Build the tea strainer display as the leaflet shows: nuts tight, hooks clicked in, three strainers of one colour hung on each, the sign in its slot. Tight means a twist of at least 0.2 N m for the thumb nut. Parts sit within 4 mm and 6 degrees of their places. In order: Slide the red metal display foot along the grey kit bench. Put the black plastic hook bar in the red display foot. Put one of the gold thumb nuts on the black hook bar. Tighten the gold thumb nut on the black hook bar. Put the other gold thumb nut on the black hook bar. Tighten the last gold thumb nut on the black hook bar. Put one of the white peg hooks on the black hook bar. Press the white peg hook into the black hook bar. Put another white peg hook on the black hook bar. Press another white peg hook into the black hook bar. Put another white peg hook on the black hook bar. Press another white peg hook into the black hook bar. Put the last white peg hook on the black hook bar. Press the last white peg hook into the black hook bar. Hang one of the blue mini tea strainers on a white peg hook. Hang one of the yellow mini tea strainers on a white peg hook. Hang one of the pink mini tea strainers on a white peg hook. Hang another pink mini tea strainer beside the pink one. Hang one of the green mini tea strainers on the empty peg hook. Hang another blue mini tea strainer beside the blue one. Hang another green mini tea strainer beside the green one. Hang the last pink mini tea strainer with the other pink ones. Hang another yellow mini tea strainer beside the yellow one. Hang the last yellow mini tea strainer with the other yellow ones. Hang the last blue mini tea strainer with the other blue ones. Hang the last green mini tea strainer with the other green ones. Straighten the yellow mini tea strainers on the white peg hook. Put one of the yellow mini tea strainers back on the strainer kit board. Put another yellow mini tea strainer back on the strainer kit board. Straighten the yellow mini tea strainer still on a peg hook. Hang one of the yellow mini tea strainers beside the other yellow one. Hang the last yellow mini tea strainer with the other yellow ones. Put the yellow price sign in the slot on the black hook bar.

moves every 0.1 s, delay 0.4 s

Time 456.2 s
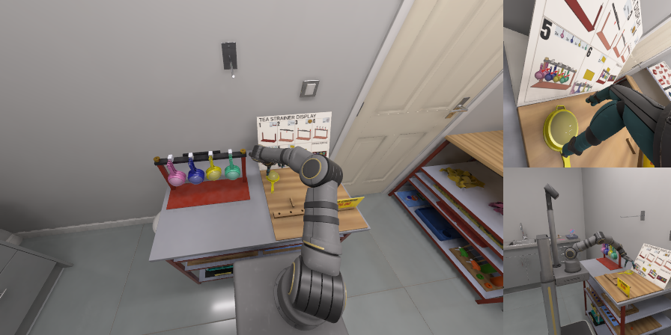C547 R533664401510600501578492563081t512491603i517583606m503587606e548583323 E492547

R463459481519464472500
R456456478521466470500
R451455476522467469500
R447455474523468469500
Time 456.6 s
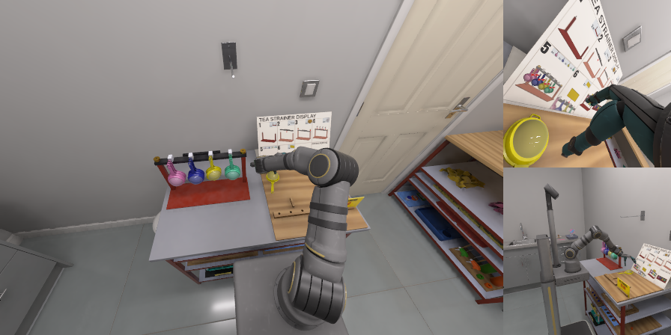C547 R537653399533591527544461581081t512491603i517583606m503587606e548571315 E492547

R446456473524469469500
R447458472525470469500
R448461472525470469500
R450467472524470468500e491495493
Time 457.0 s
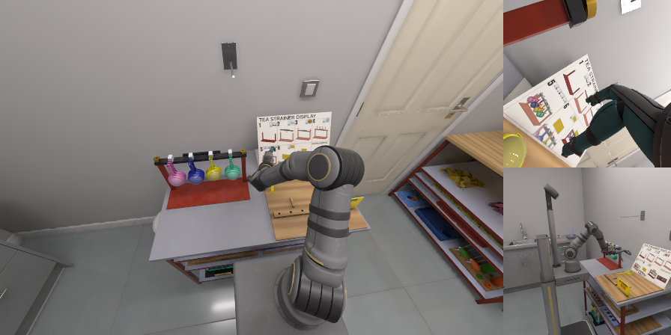C547 R525640394542569559496437577081t512491603i517584606m503587606e543563309 E492547

R452475472523470467500
R456485471522470466500
R458495471520471464500
R461506471518473462500
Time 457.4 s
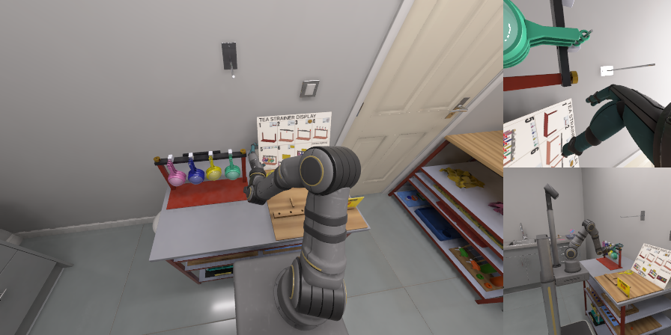C547 R508625386535537586451429551081t512491603i517584606m503587606e538559304 E492547

R464516472516475459500
R467527474514478457500
R471536476513481455500
R474545477511483454500
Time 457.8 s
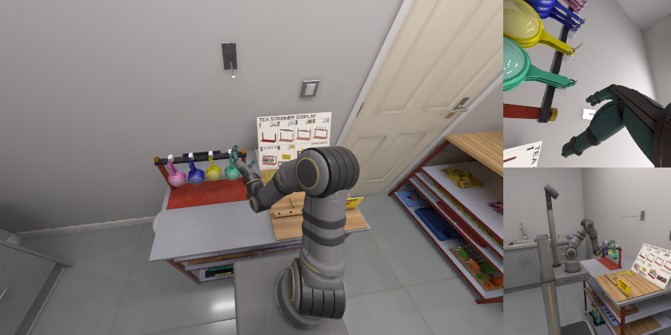C547 R492618377512505599417446513081t512491603i517584606m503587606e536558302 E492547

R476551479510485453500
R478554481509485454500
R479556484509485454500
R479550493507487460500
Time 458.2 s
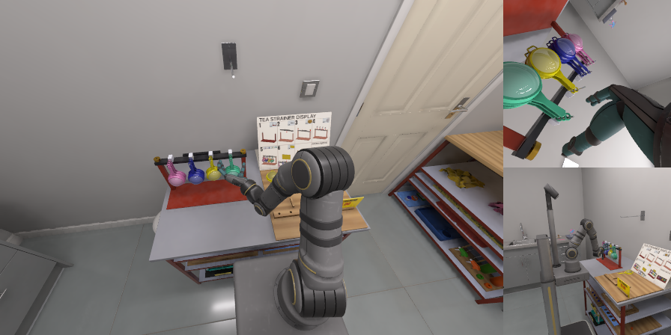C547 R480625368486490598402489485081t512491603i517584606m503587606e533558302 E492547

R478539507505490469500
R479525518502493481500
R482513524
R488505521500499496500
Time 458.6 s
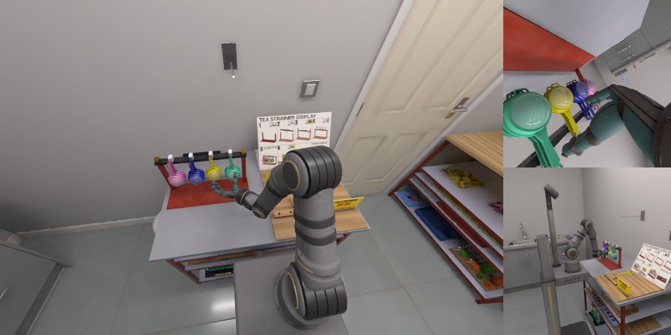C547 R472641362465491593413539471081t512491603i517584606m503587606e528559303 E492547

R493501514
hold
hold
hold
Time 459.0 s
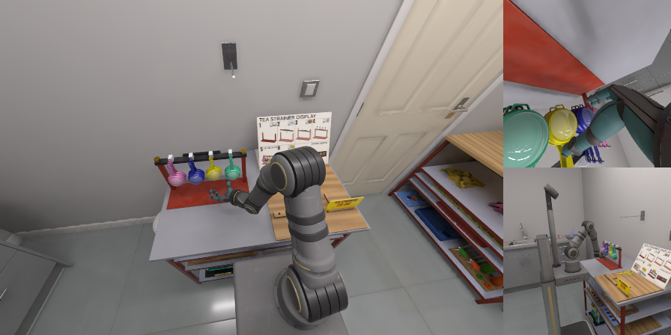C547 R465652365454498589430563465081t512491603i517585606m503587606e524562306 E492547

hold
hold
hold
R500499504501499497500
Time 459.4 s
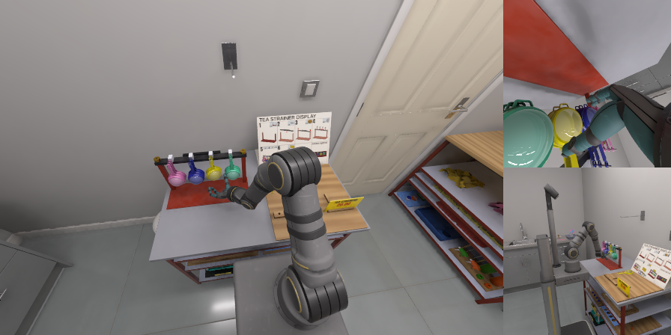C547 R463652368455499589431564466081t512491603i517585606m503587606e523563307 E492547

R498499509502498494500
R495499514504497492500
R493500518504497492500
R492500518503498494500
R493500518
R493499517e500507507
R493499515e501507507
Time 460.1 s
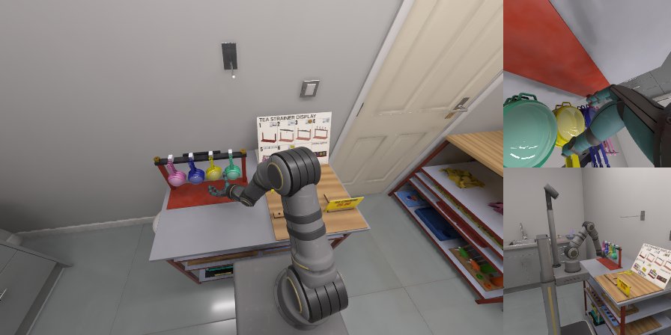C547 R462652371453499588435568466081t512491603i517585605m503587606e523563307 E492547

R495499511
hold
hold
Rt500507501i500499500m500498500
